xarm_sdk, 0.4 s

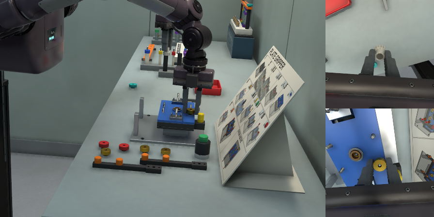R 570 -68 82, 0 0 -100, 100 -5 0, 23. L 441 305 182, 0 0 -100, -35 -94 0, 17. Base. Camera 653 -1411 525, -12 94 -32, 99 14 6
right.set_servo_cartesian([569.8, -68.5, 81.8, -179.9, 0.1, 87.2])
right.set_gripper_position(181)
left.set_servo_cartesian([441.0, 304.9, 182.5, 179.8, 0.1, -20.4])
left.set_gripper_position(133)
base.move(0.0, 0.0, 0.0)

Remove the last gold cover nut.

right.set_servo_cartesian([569.2, -68.1, 82.2, -179.8, 0.1, 137.9])
right.set_gripper_position(0)
left.set_servo_cartesian([441.0, 305.1, 182.6, 179.9, 0.1, -20.4])
left.set_gripper_position(0)
base.move(-0.1, 0.0, 0.0)
